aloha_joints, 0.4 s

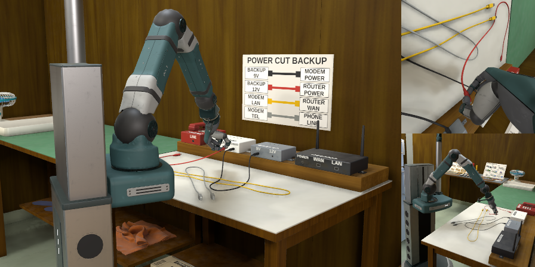R joints -41 29 111 7 -91, 517 348 91, 73 -16 -66, -27 82 -51, 0, tips 18 35 106, 19 56 108, 6 45 63. Torso joints 575. Base. Camera -275 -1181 453, 40 90 -17, 91 -41 -1
[-0.710, 0.501, 1.929, 0.121, -1.584, 0.00, 0.018, 0.035, 0.106, 0.019, 0.056, 0.108, 0.006, 0.045, 0.063, 0.575, 0.000, 0.000, 0.000]

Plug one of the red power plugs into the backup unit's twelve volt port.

[-0.549, 0.546, 1.804, 0.370, -1.757, 0.00, 0.019, 0.042, 0.103, 0.020, 0.049, 0.104, 0.006, 0.045, 0.063, 0.575, 0.000, 0.000, 0.000]
